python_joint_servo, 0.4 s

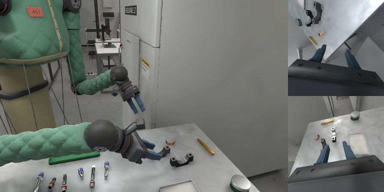R joints 14 28 -15 99 -120 57 -32, 820 -233 980, 56 60 -57, 72 -70 -3, 43. L joints -1 0 -22 121 -7 -82 84, 643 37 962, 59 -11 -80, -71 40 -58, 62. Torso joints 912. Camera 963 -696 1412, -34 84 -42, 92 39 3
right.servo_j([0.251, 0.487, -0.255, 1.732, -2.093, 0.989, -0.564])
right.gripper.move(0.043)
left.servo_j([-0.024, 0.005, -0.382, 2.104, -0.120, -1.434, 1.474])
left.gripper.move(0.062)
torso.move(0.912)

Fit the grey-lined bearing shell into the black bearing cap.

right.servo_j([0.259, 0.428, -0.306, 1.664, -2.251, 0.949, -0.506])
right.gripper.move(0.040)
left.servo_j([0.210, -0.073, -0.439, 1.840, -0.132, -1.680, 1.386])
left.gripper.move(0.053)
